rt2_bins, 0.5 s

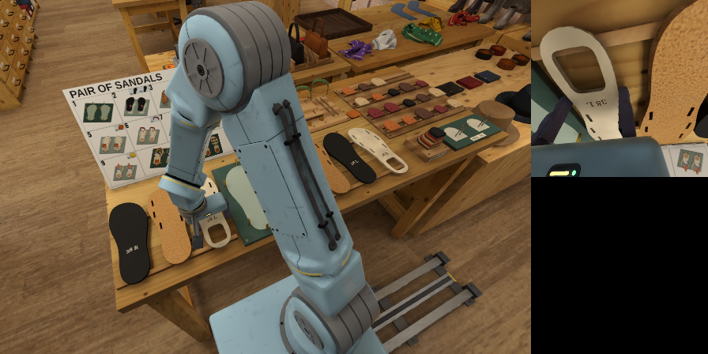R 393 163 12, 0 1 -100, -5 100 1, 72. Base. Camera 9 151 625, 58 -28 -77, -43 -90 0

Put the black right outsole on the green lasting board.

0 127 130 143 128 128 128 0 128 128 128
